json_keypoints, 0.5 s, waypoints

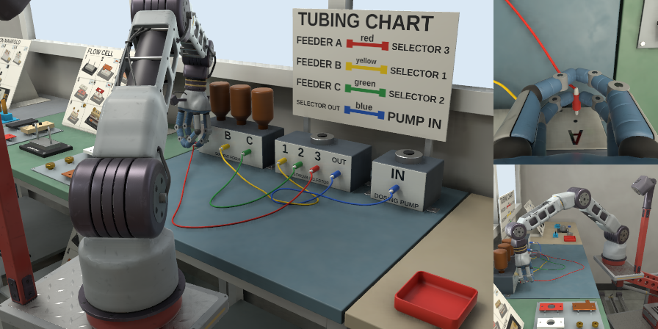R 883 289 56, -19 4 -98, 21 98 0, 0, tips 18 -4 145, 18 5 145, -18 11 144, -18 -11 144. Base. Camera -270 -540 512, 82 46 -35, 48 -88 -3
{"arm": {"points": [905.5, 284.4, 173.4, 880.7, 279.0, 55.7, 884.9, 298.6, 55.7], "thumb": [18.4, -4.5, 144.8], "index": [18.4, 4.9, 144.9], "middle": [-18.4, 11.4, 144.1], "ring": [-18.4, -10.8, 144.3]}, "base": [0.0, 0.0, 0.000]}

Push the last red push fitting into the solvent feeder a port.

{"arm": {"points": [919.5, 279.8, 173.3, 894.7, 274.4, 55.6, 898.8, 294.0, 55.5], "thumb": [18.4, 18.5, 130.4], "index": [18.4, -28.5, 121.3], "middle": [-18.4, -21.0, 124.6], "ring": [-18.4, 21.7, 124.6]}, "base": [0.0, 0.3, 0.000]}
